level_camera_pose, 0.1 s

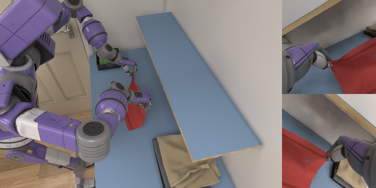R -5 762 569, 13 99 7, 95 -15 29, 0, tips 14 42 125, 21 52 126, 3 50 126, -12 47 122. L -70 762 792, 17 98 -11, -95 13 -29, 0, tips 15 -41 125, 22 -51 126, 5 -48 126, -12 -47 122. Base. Camera 1700, -2 76 65, 100 3 0
R499690392513599507595485529000t500500500i500500500m500500500r500500500 L482690448517598489405513471000t500500500i500500500m500500500r500500500 B500500500

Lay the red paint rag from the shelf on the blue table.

R501694394514599507594484529000t503517494i499487495m501497498 L485694449519598489405515471000t501483493i498510496m500506497
